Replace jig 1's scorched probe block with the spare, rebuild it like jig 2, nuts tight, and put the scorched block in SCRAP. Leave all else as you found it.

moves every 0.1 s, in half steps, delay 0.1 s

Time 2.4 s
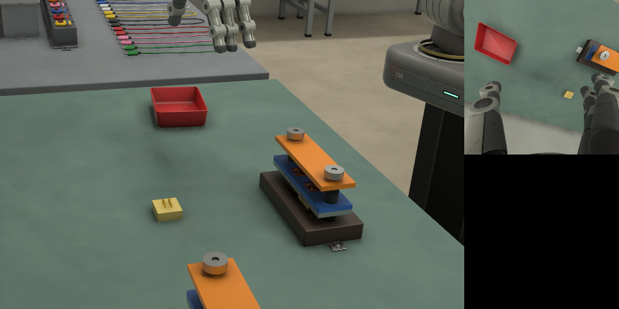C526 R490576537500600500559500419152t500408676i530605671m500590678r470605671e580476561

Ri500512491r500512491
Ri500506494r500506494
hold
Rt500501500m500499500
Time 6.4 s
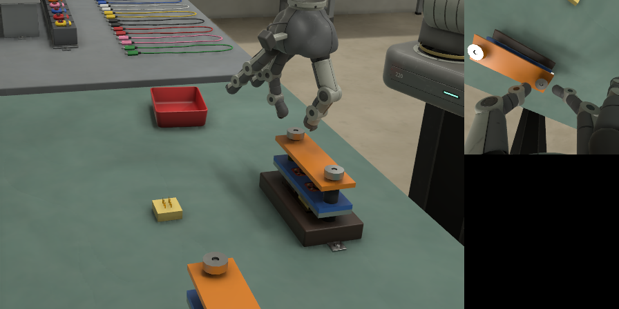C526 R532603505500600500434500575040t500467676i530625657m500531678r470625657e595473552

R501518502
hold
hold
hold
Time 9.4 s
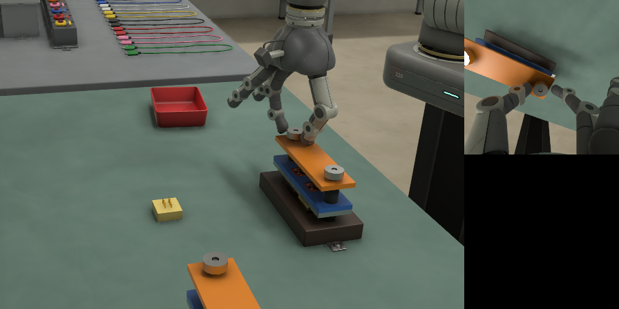C526 R532609505500600500435501576036t500469676i530625657m500528678r470625657e591474548

Rt500504500m500496500
R502498499500498500500t500504500m500496500
R502500499500494500500t500499500m500496500
R500500500500486500500m500496500
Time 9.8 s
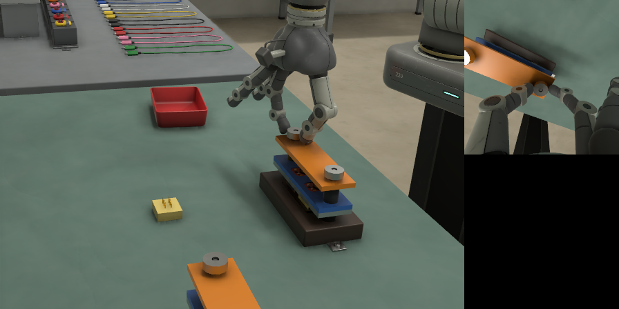C526 R532608504500600500434500575028t500473676i530625657m500524678r470625657e592474549

R500500500500472500500m500500501
R500500500500442500500t500512496i500497502m500484494r500497502
R500500500500414500500t500525491i500494505m500466484r500494505
R500498500500404500500t500533485i500493506m500454473r500493506
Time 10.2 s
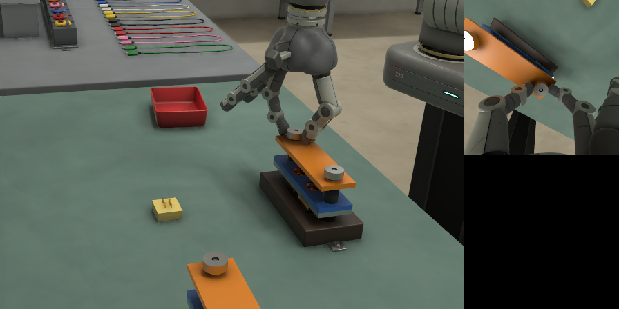C526 R532608505500600500417500555026t500473675i530624658m500522678r470624658e591474549

R500498500500402500500t500531486i500492506m500456474r500492506
R498498501500402500500t500531486i500492506m500455474r500492506
R498498501500400500500i500492506r500492506
R498498501500400500500i500492505r500492505
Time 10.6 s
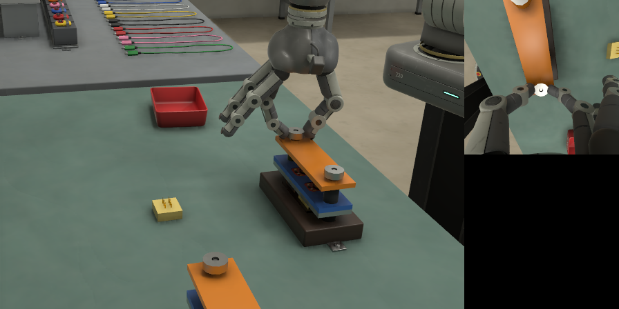C526 R532609504500600500401500483021t500476675i530615665m500520677r470615665e590474551

R498498501500402500500i500492505r500492505
R498498501500402500500i500492505r500492505
R498498501500402500500i500492505r500492505
R498498501502402499500i500492504r500492504
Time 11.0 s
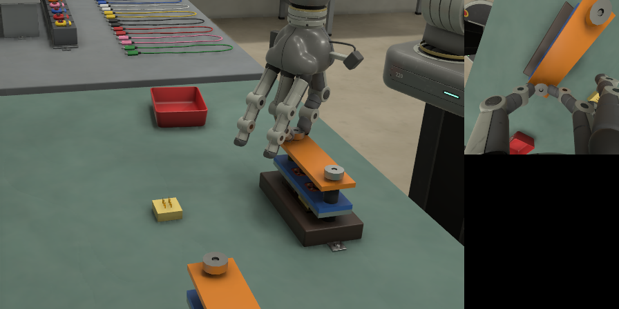C526 R532609504500600500441500419021t500476675i530606671m500520677r470606671e589474552

R497498502502400499500
R497498502500400500500
R497498502500402500500i500496501r500496501
R497498502500418500500
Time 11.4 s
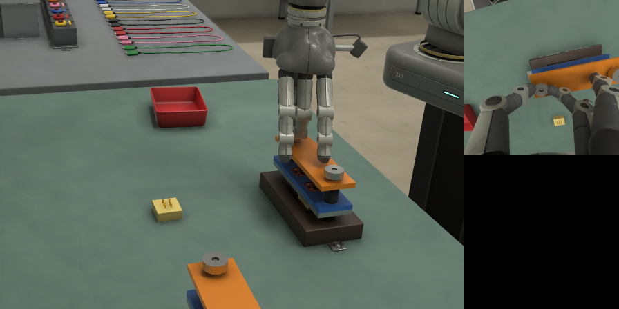C526 R532609504500600500515500401021t500476675i530598675m500520677r470598675e587474554

R497498502500456500500
hold
hold
hold
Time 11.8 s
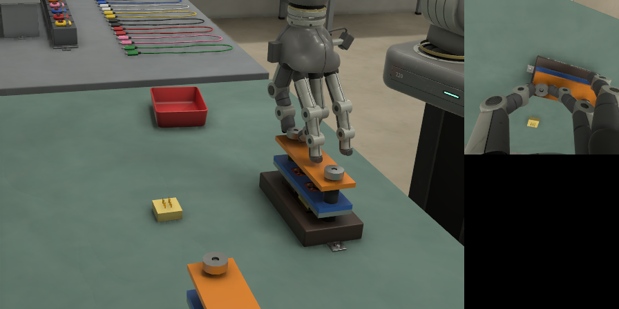C526 R532609504501600500551499414021t500476675i530594676m500521677r470594676e587474555

hold
R500500500500500500500
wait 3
Rt500522491m500466484
Rt500507498m500489497
Rt500499500m500501500
Rt500498500m500502500
Rt500497500m500502500
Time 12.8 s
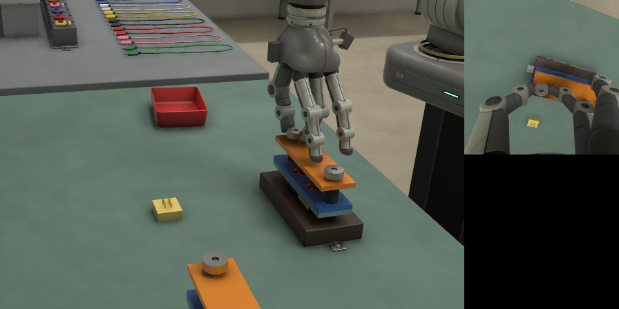C526 R532608504501600500551499414025t500475675i530594676m500523678r470594676e587474555

Rt500496500i500502499m500504500r500502499
Rt500494500i500516492m500506500r500516492
Rt500496500i500520489m500505500r500520489
Ri500517490r500517490
Ri500516489r500516489
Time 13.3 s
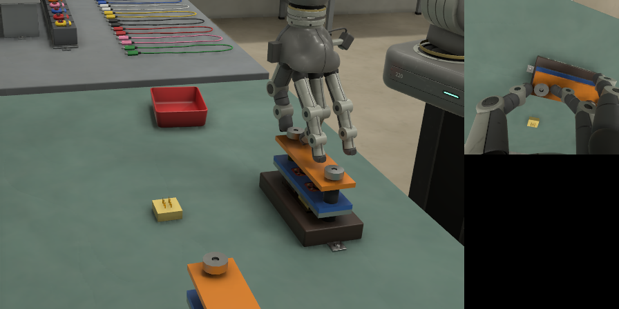C526 R532609504501600500551499414036t500469675i530607670m500528678r470607670e587474555

R498500494
R491498470501502502500i500509493r500509493
R488498448
R499498440t500501500
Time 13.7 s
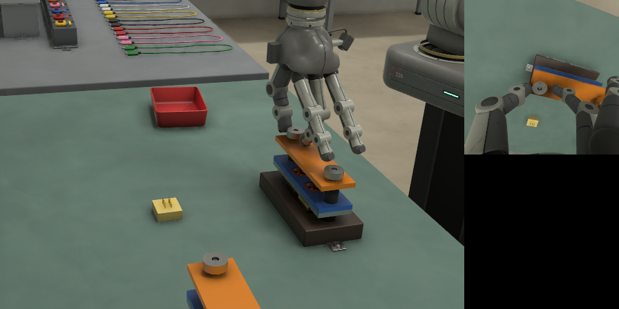C526 R531608502500600500551500414038t500468676i530622659m500529678r470622659e585475554

R520498445t500503500
R549498461t500504500
R565500489
R551500528t500501500
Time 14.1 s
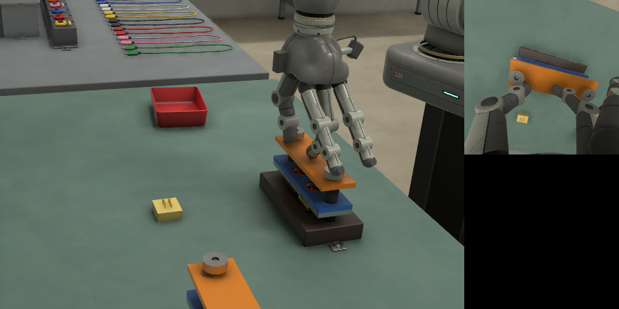C526 R535608490500600501551501414038t500468676i530624657m500529678r470624657e584476549

R526498555
R494498558
R469500546
R451502524t500497501
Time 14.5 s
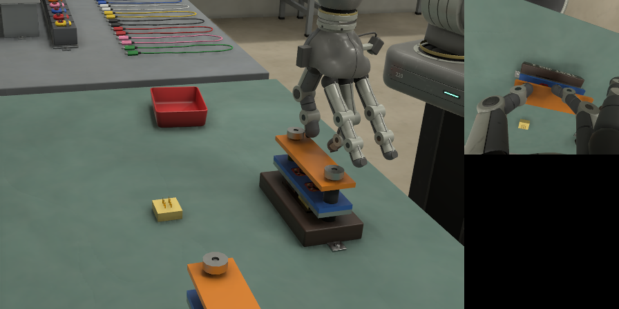C526 R542608499499600500551500414035t500471675i530624657m500529678r470624657e591473554

R441500500t500495501
R445498470t500497501
R468500454
R494500446
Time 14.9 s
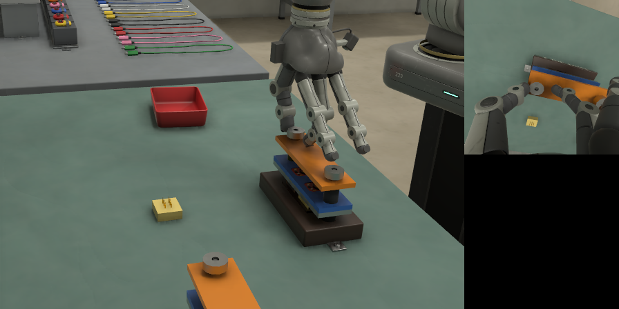C526 R532608501500600500550500413041t500465677i530624657m500529678r470624657e586475553

R518500446t500504499
R547500460t500506499
R564500487t500506498
R555500527t500505499
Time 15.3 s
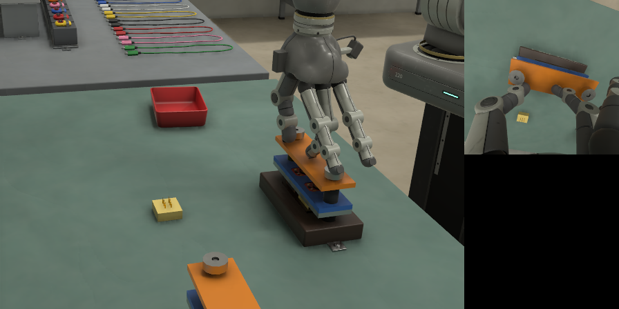C526 R535608490500600500551500414040t500467676i530624657m500529678r470624657e584476549

R528498554t500501500
R494498558
R468500544t500498500
R452502522
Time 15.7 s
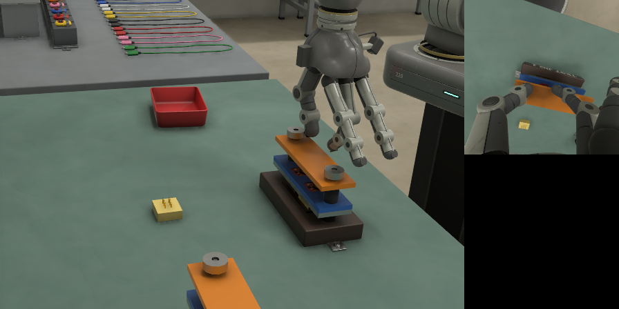C526 R542608500499600500551500414035t500471675i530624657m500529678r470624657e592473554

R443500498
R448498471t500498501
R468500454
R493500444t500503500
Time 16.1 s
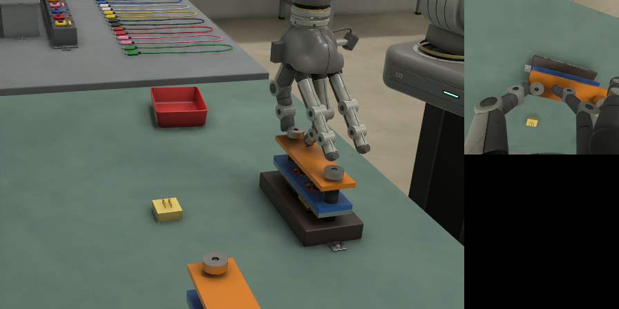C526 R532608501500600500550500413041t500465676i530624657m500529678r470624657e586475553

R517500444t500505499
R547500460t500506499
R566500486t500506499
R555498527
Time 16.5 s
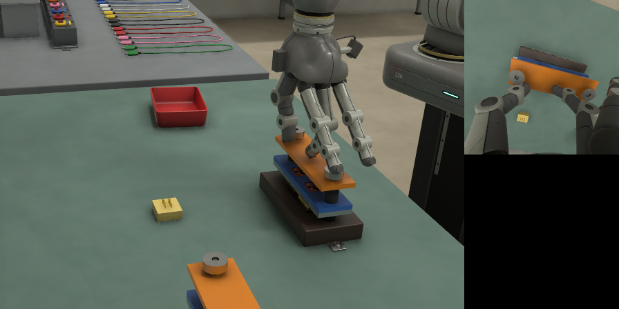C526 R535608491500600500551500414039t500467676i530624657m500529678r470624657e584476549

R528498554t500501500
R493500556t500499500
R466500546
R444500532
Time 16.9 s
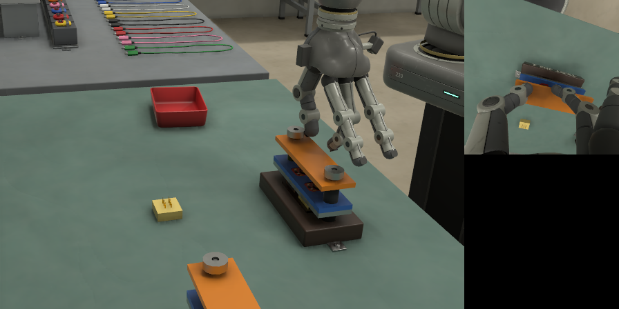C526 R542608500500600500551500414034t500472675i530624657m500529678r470624657e592473554

R437498517t500495501
R458500503
Rt500499500
R500498500
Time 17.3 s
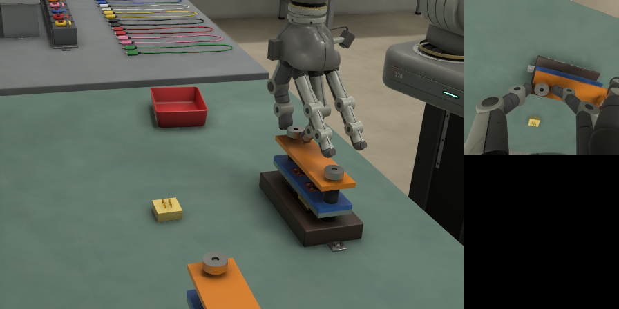C526 R532608504500600500550500414038t500468676i530624657m500529678r470624657e587474555

Rt500501500
R497500492
R493500469
R491500448
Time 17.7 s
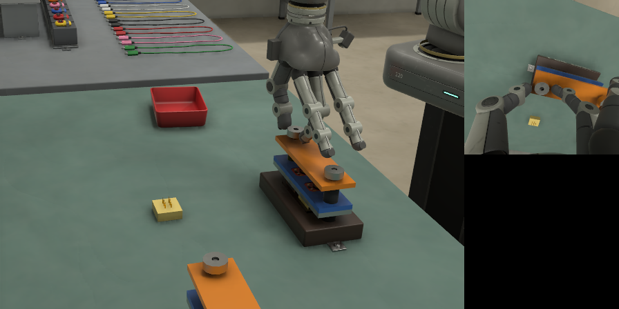C526 R532608504500600500551500414038t500468676i530624657m500529678r470624657e587474554

R500502441
R522500444
R549500461t500503499
R564500490
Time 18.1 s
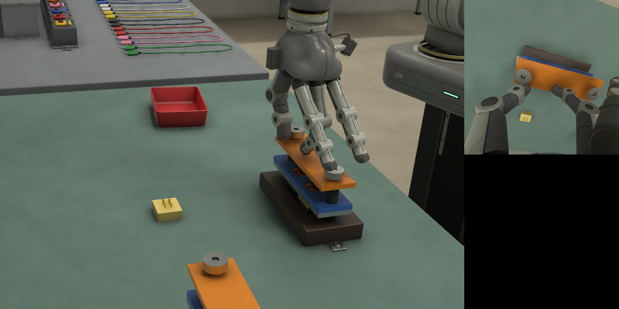C526 R532608492500600501551500414039t500467676i530624657m500529678r470624657e583476549

R551498528
R527498557
R495500559
R466500546
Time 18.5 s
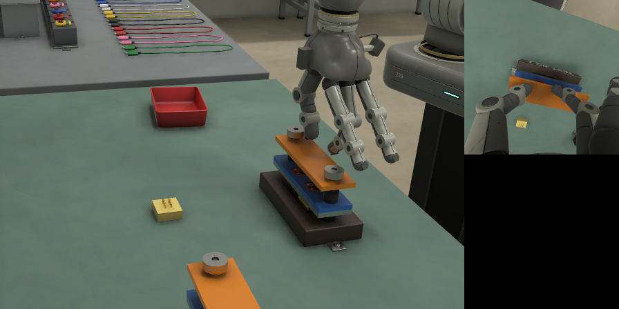C526 R543607496499600500551500414036t500470675i530624657m500530678r470624657e591473553

R450500523t500498501
R443498498
R448500471t500498501
R468502454
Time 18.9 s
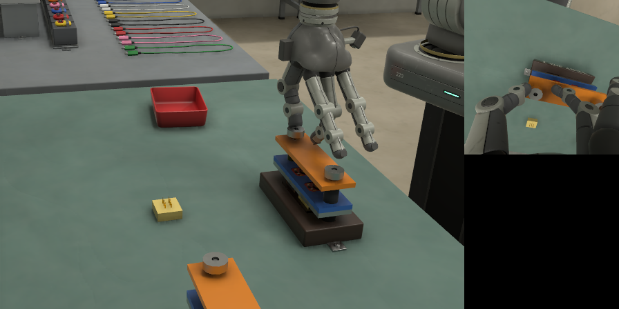C526 R535607503500600500550500413040t500466676i530624657m500529678r470624657e589474554

R494500446
R519500443t500504499
R547500460t500505499
R564500487t500506499
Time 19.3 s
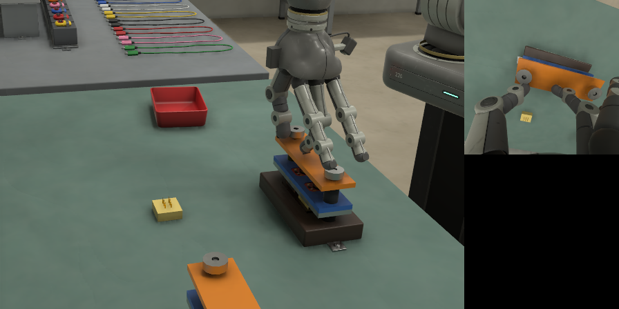C526 R532608492500600500551500414041t500465677i530624657m500529678r470624657e583476549

R553498527t500504499
R528498554t500501500
R494500558t500499500
R468500544
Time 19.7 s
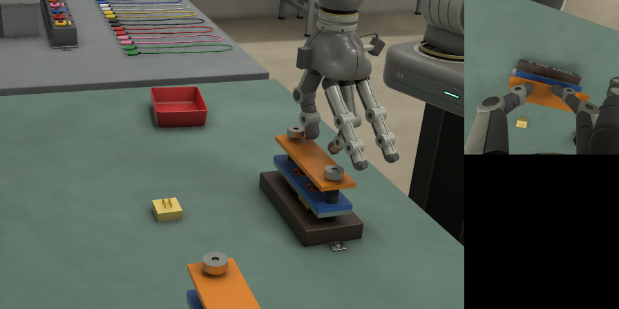C526 R543607496499600500551500414036t500470676i530624657m500530678r470624657e591473553

R450500523
R441498500t500495501
R446498472
R467502452
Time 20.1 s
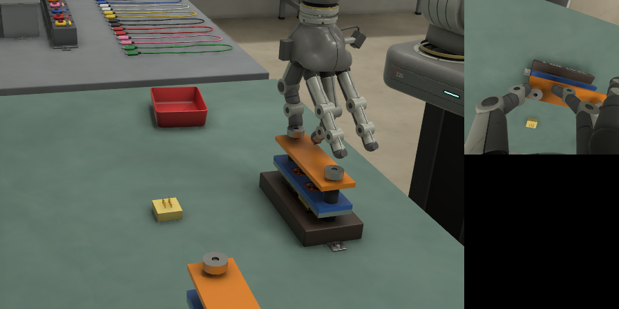C526 R535607503500600500550500413040t500467676i530624657m500530678r470624657e589474554

R494500443
R519500443t500504499
R547500460t500505499
R564498487t500505499
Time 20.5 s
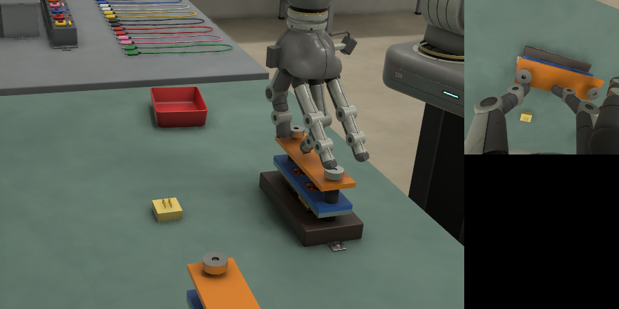C526 R532607492500600500551500414041t500465677i530624657m500530678r470624657e584476549

R553498527
R528500554t500501500
R494500558
R468500544t500499500
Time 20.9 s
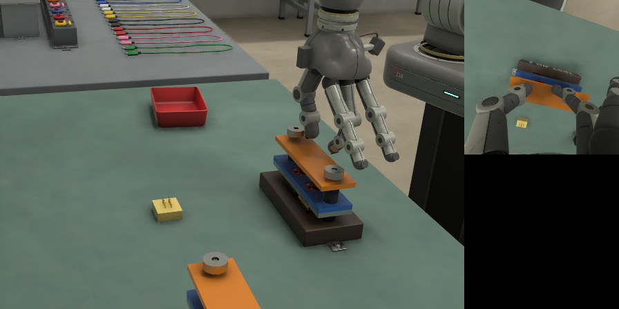C526 R543607497499600500551500414037t500469676i530624657m500530678r470624657e591473553

R450500523
R443500498t500495501
R448498471t500497501
R467500452t500501500
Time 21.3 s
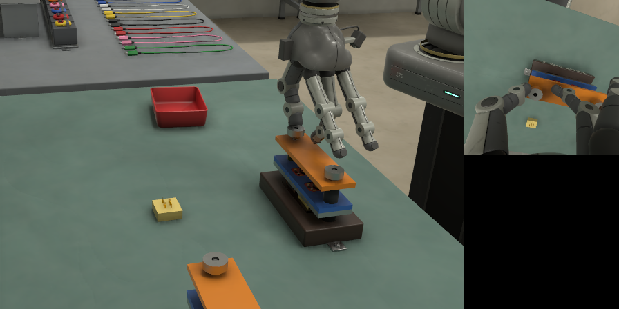C526 R535607503500600500550500413040t500466676i530624657m500530678r470624657e589474554

R493500444t500503500
R517500444t500505499
R547500460t500506499
R566500486t500506499
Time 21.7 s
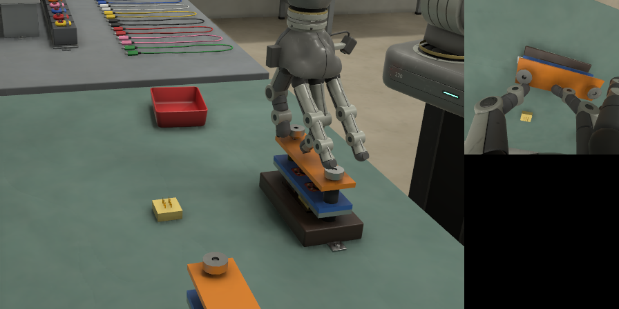C526 R532607493500600500550500414041t500465677i530624657m500530678r470624657e584476550

R554500526
R528500554t500501500
R494500558t500499500
R466498546
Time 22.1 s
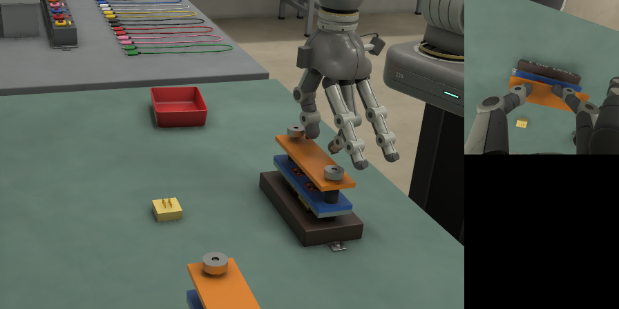C526 R543607497499600500551501414036t500470676i530624657m500530678r470624657e592473553

R446500531
R438500516t500497501
R459502504t500499500
hold
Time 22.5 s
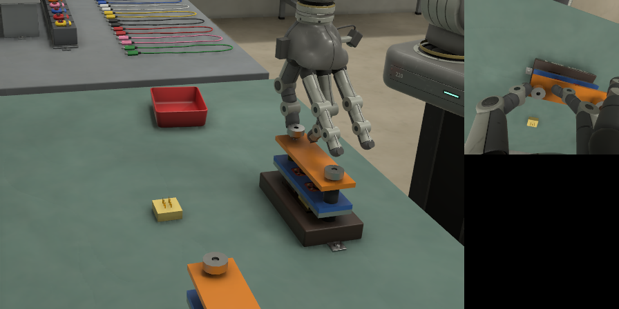C526 R533607504500600500550500414038t500469676i530624657m500530678r470624657e589474555

R500498500
R500498500t500501500
Rt500505500m500495500
R500500500500498500500
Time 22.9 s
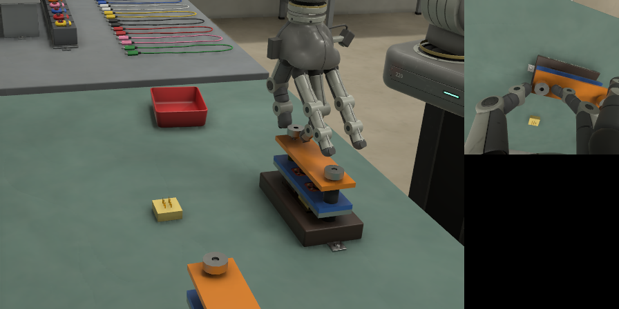C526 R532607504500600500551500414038t500468676i530624657m500530678r470624657e588474555

Rt500505500m500495500
R500500500500498500500t500505500m500495500
R500500500500494500500t500505500m500495500
R500500500500488500500t500501500m500499500
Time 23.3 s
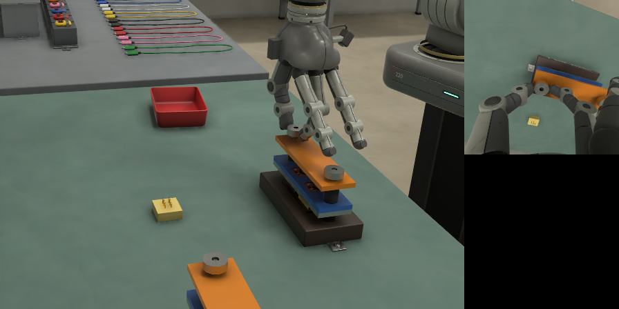C526 R532607504500600500552500414028t500473676i530624657m500525678r470624657e588474555

R500500500500480500500t500505498i500498502m500492497r500498501
R500500500500464500500t500509497i500494505m500486495r500494505
R500500500500452500500t500511496i500493506m500482493r500493506
R500498500500456500500i500492506r500492506
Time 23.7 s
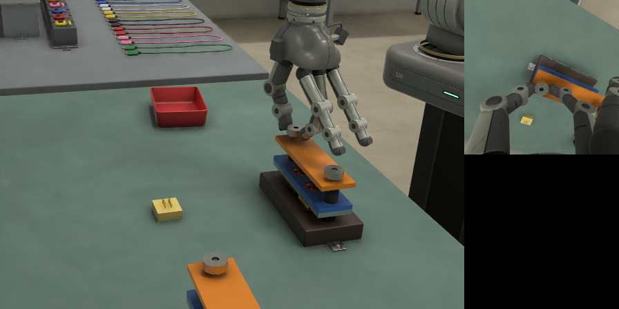C526 R532607504500600500566500425025t500475676i530623659m500523678r470622659e588474555

R500496500500464500500t500512496i500492506m500482494r500492506
R500494500500472500500i500492506r500492506
R498496501500482500500i500492505r500492505
R498498501500492500500i500492505r500492505
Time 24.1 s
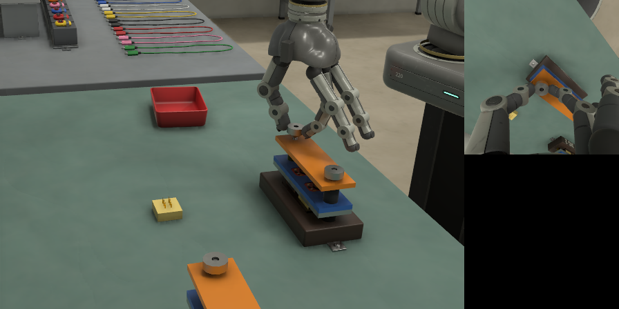C526 R532607504500600500585500447023t500476676i530613667m500522678r470613666e588474556

R500498500i500492505r500492505
Ri500492505m500482493r500492505
Ri500493504r500492504
hold
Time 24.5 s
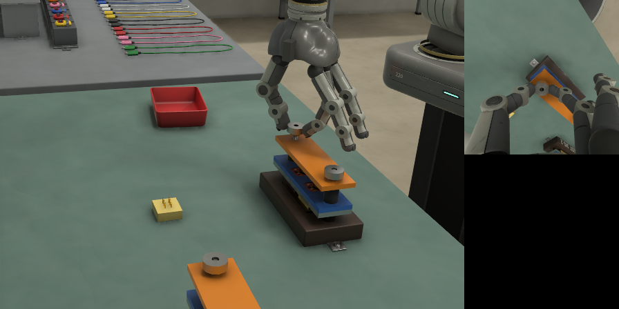C526 R532606504500600500587500451023t500476676i530603673m500523678r470603673e588474556

hold
R500490500i500498500r500497501
R498478501500502500500
R493466507500518500500i500498501
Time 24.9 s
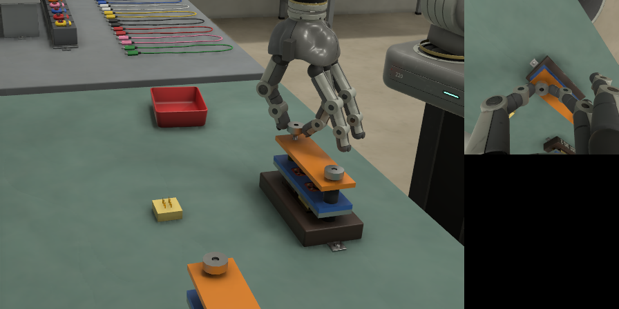C526 R532605504500600500587500451023t500476676i530598675m500523678r470597675e588474556

R485466517500538500500i500497501
R475486530500564500500
R467510537500586500500
R463526541500594500500
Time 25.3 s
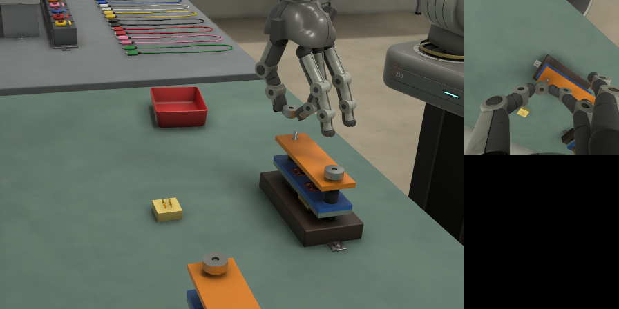C526 R529600508500600500569500427023t500476676i530595676m500522678r470595676e591473558

R463532541500594500500
R464532540500594500500
R464532540500594500500
R463532541500594500500
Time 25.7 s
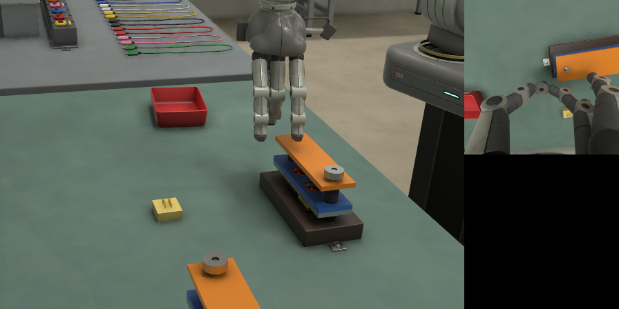C526 R520606517500600500502500400023t500476676i530594676m500522678r470595676e585474557

R464532542500592500500
R465532541501592502500
R465534541501594502500
R464534540500594500500
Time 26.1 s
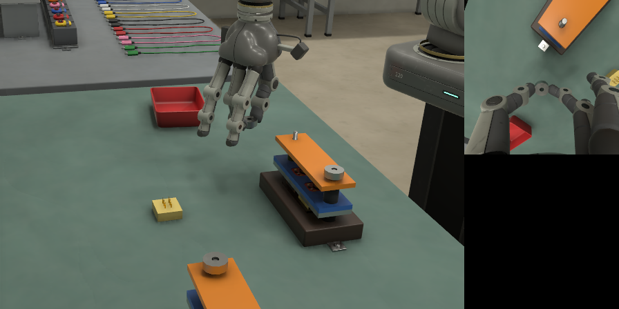C526 R512614526500600500435500424023t500476676i530594676m500522678r470595676e578477554

R464538540500594500500
R467546537501588502500
R471554532501576502500
R479552522500552503500
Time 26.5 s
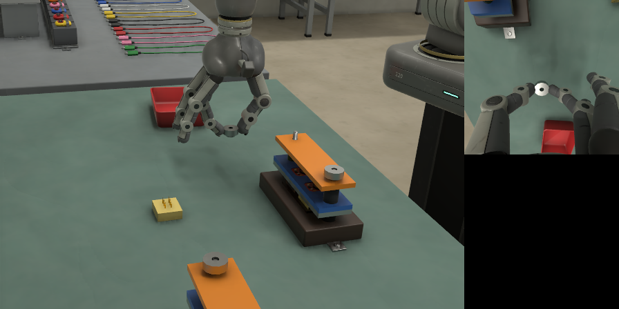C526 R504623535501600500401501486023t500476676i530594676m500522678r470595676e570482550

R491544511500526503500
R500528503
R500516500
R500508500
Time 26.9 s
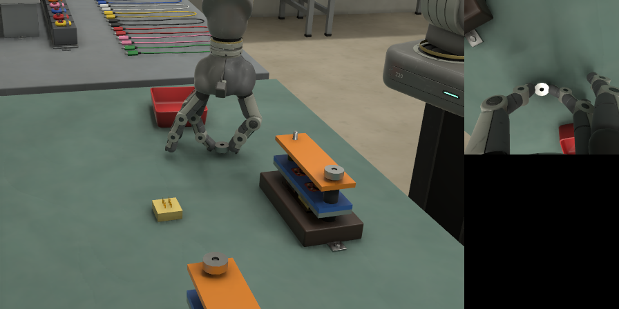C526 R501633538500600500401500512023t500476676i530594676m500522678r470595676e563487547

hold
R500500500500500500500
R500500500
hold
hold
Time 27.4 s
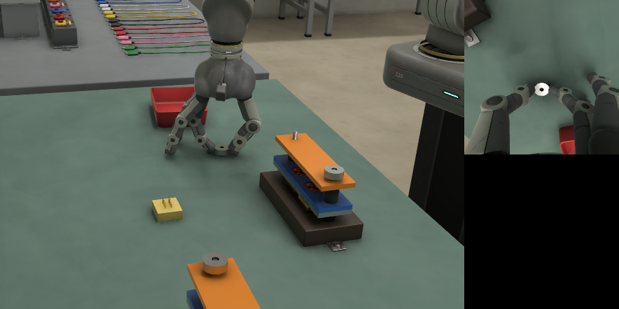C526 R501634538500600500401500512023t500476676i530594676m500522678r470595676e562487547

hold
Rt500505498m500491497
Rt500501500m500499500
Rt500498500m500501500
Rt500497500m500503500
Rt500496500m500503500
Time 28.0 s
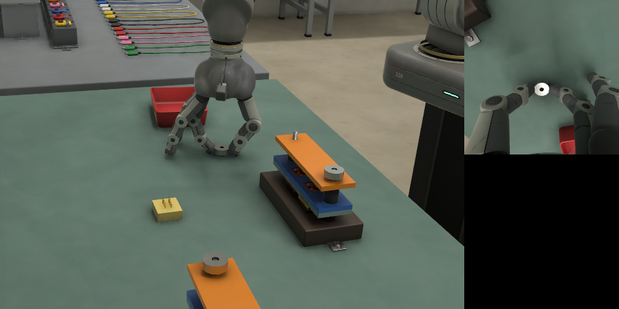C526 R501634538500600500401500512027t500474676i530594676m500524678r470595676e563487547

Rt500493500i500509496m500507500r500508496
Ri500519490r500516491
Rt500494500i500520489r500517490
Rt500497500i500518488r500516490
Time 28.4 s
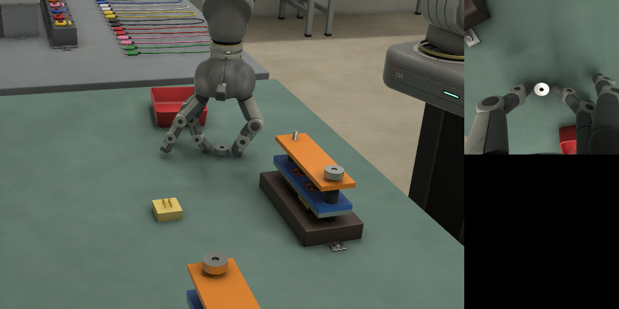C526 R501634538500600500401500512039t500468676i530607670m500530678r470605671e562487547

Ri500513490r500513491
R500492500r500510492
R500480500i500505495r500507494
R502462499i500503497r500505496
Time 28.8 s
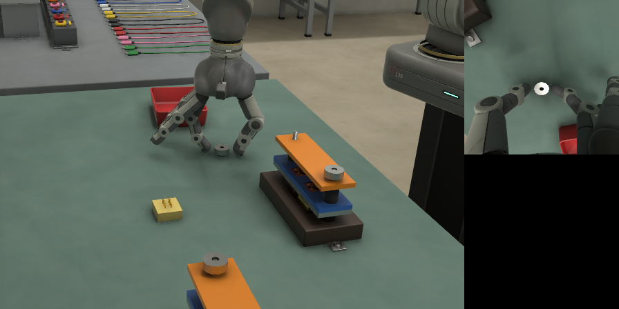C526 R501632538500600500401500512042t500466676i530622659m500531678r470621660e563487547

R502442496
R506426488
R516416474500498500500
R526420457
